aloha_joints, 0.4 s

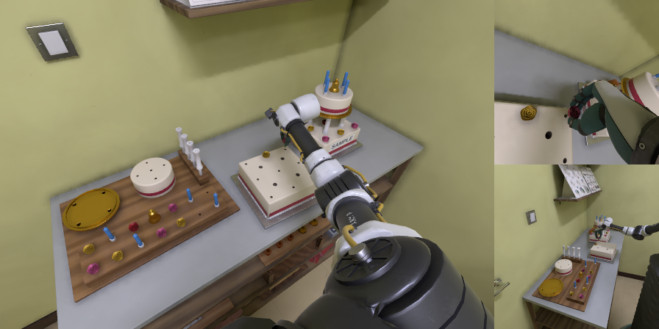R joints 30 45 61 27 -63 19, 504 -647 148, 0 1 -100, 79 -61 -1, 19, tips 15 29 124, 24 62 126, 6 63 125, -10 43 56, -22 42 51. Torso joints 451. Base. Head -41 44. Camera 54 -61 717, 54 -47 -70, -66 -76 0
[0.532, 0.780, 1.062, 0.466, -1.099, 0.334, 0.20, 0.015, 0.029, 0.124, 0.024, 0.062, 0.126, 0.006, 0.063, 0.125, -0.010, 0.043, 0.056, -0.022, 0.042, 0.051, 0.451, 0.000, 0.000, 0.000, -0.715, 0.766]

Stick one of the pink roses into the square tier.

[0.535, 0.774, 1.050, 0.454, -1.088, 0.329, 0.05, 0.017, 0.039, 0.122, 0.023, 0.056, 0.124, 0.006, 0.060, 0.124, -0.011, 0.042, 0.056, -0.022, 0.042, 0.051, 0.451, 0.000, 0.000, 0.000, -0.714, 0.766]
